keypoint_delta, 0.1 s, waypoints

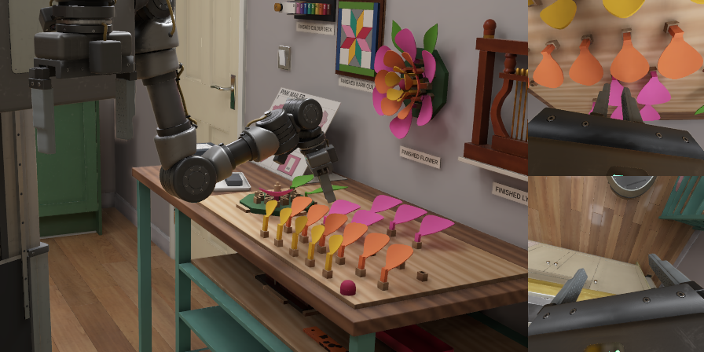R -206 172 907, 0 100 0, 59 0 81, 110. L 166 464 1769, 35 93 7, -10 -4 99, 21. Base. Camera 1432, 1 23 97, 100 -2 0

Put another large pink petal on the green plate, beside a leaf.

R500500500 L527518498481505501493503503 B501500500
